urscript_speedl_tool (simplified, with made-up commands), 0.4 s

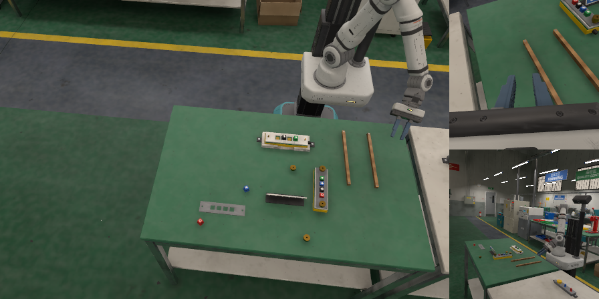R 700 1087 785, -33 60 -73, -91 0 42, 25. Base. Camera 1206, 0 83 55, 100 0 0

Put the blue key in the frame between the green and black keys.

speedl(in_tool([0.000, 0.001, -0.002, 0.00, 0.00, 0.00]), a=5)
rq_move(196)
set_base([0.036, -0.002, -0.028])
